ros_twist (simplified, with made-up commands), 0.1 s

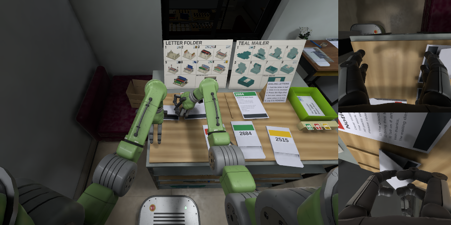R 595 -38 66, 15 54 -83, -94 -18 -29, 0, tips 1 0 146, 18 11 108, -18 11 108, -18 -11 108. L 461 62 82, -9 4 -99, 99 -4 -10, 126, tips 18 74 146, 18 -74 146, -18 -74 147, -18 73 147. Base. Head 0 55. Camera 104 0 733, 57 0 -82, 0 -100 0

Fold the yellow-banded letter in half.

right_twist: {linear: {x: -0.009, y: -0.002, z: -0.037}, angular: {x: -0.14, y: 0.15, z: -0.10}}
right_gripper: {position: 0.000}
right_thumb: {thumb_x: 0.000, thumb_y: 0.000, thumb_z: 0.000}
right_index: {index_x: 0.000, index_y: 0.000, index_z: 0.000}
right_middle: {middle_x: 0.000, middle_y: 0.000, middle_z: 0.000}
right_ring: {ring_x: 0.000, ring_y: 0.000, ring_z: 0.000}
left_twist: {linear: {x: 0.126, y: -0.012, z: -0.064}, angular: {x: -0.14, y: -0.01, z: 0.00}}
left_gripper: {position: 0.126}
left_thumb: {thumb_x: 0.000, thumb_y: 0.000, thumb_z: 0.000}
left_index: {index_x: 0.000, index_y: 0.000, index_z: 0.000}
left_middle: {middle_x: 0.000, middle_y: 0.000, middle_z: 0.000}
left_ring: {ring_x: 0.000, ring_y: 0.000, ring_z: 0.000}
cmd_vel: {linear: {x: 0.000, y: 0.000}, angular: {z: 0.00}}
head: {pan: 0.00, tilt: 0.00}
